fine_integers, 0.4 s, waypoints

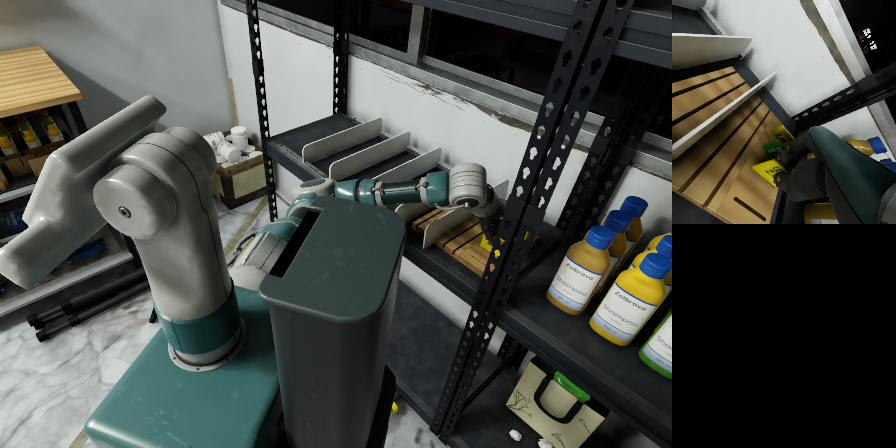R -289 -596 724, -26 4 -96, -52 -85 10, 0, tips 15 39 124, 25 52 126, 6 53 125, -10 40 59, -21 39 54. Base. Camera -159 205 1360, 23 -73 -64, -95 -32 1
-28875,-59593,72384,29600,-8636,-4096,0,1494,3937,12419,2467,5187,12560,612,5259,12536,-957,3990,5924,-2102,3940,5400,0,0,0

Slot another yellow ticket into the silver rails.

-25494,-60813,80354,29647,-8362,-4094,0,1681,5552,11800,2178,4273,12193,583,4543,12185,-959,4092,5666,-2116,4082,5194,-1,2,-3
